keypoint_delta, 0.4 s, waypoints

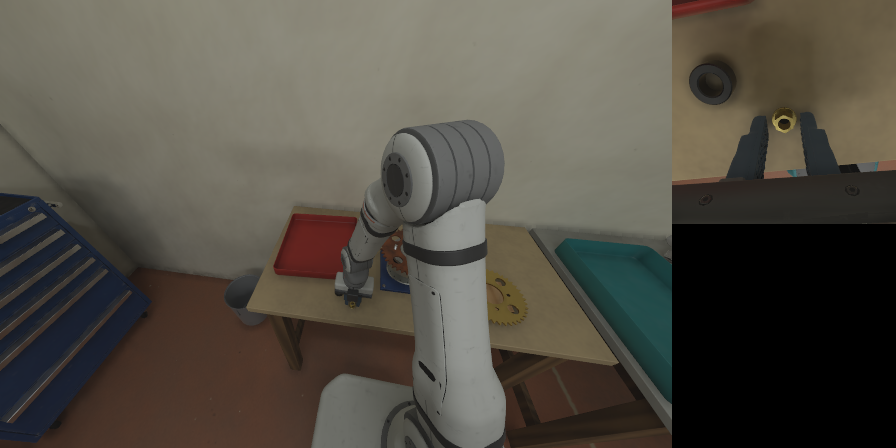R 54 678 374, 0 100 0, 98 0 -18, 26. Base. Head 10 42. Camera 703, 0 67 74, 100 0 0

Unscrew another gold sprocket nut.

R524422509513500523489500477 E499500
